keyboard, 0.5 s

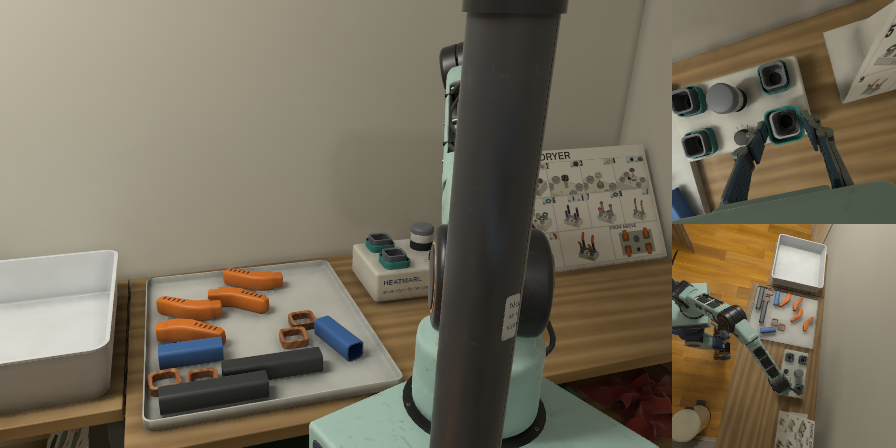R 316 464 1217, -7 96 26, 96 0 28, 57. Base. Camera 608, 0 35 94, 100 -1 0

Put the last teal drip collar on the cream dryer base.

> d1 f15 s1 j1 x9
